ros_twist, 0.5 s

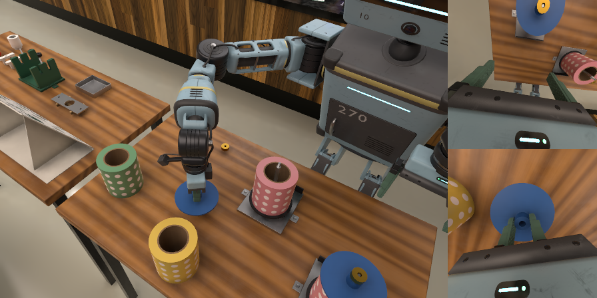R 582 -297 68, 1 0 -100, -70 -71 0, 29. L 468 173 317, 0 0 -100, 0 -100 0, 110. Base. Camera 948 73 793, -56 -42 -72, -62 78 3

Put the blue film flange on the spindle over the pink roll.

right_twist: {linear: {x: -0.073, y: 0.059, z: 0.188}, angular: {x: 0.01, y: 0.01, z: 0.22}}
right_gripper: {position: 0.023}
left_twist: {linear: {x: 0.000, y: 0.000, z: 0.000}, angular: {x: 0.00, y: 0.00, z: 0.00}}
left_gripper: {position: 0.110}
cmd_vel: {linear: {x: 0.000, y: 0.000}, angular: {z: 0.000}}
